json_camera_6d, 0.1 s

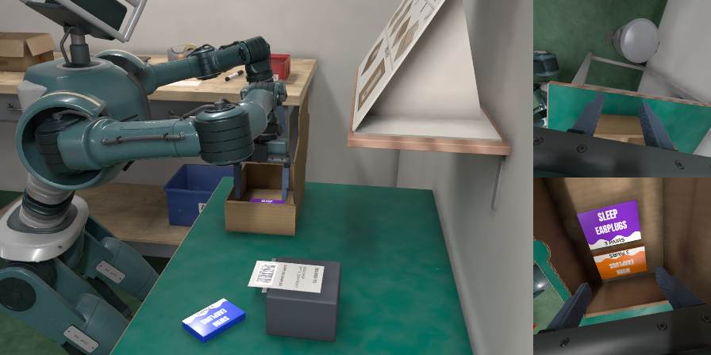R -11 35 1183, -2 98 21, 99 4 -13, 91. L 14 -126 1420, 22 91 35, 96 -15 -22, 50. Base. Camera 568, -1 -92 -39
{"right": {"position": [-0.011, 0.035, 1.183], "rotation": [0.135, -0.205, 0.969, 0.991, 0.045, -0.129], "gripper": 0.091}, "left": {"position": [0.014, -0.126, 1.420], "rotation": [0.149, -0.387, 0.910, 0.964, -0.149, -0.222], "gripper": 0.050}, "base": [0.000, 0.000, 0.000]}

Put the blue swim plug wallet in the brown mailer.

{"right": {"position": [-0.027, 0.025, 1.139], "rotation": [0.015, -0.227, 0.974, 1.000, -0.002, -0.016], "gripper": 0.106}, "left": {"position": [0.014, -0.126, 1.420], "rotation": [0.149, -0.388, 0.910, 0.964, -0.149, -0.222], "gripper": 0.050}, "base": [0.000, 0.000, 0.000]}
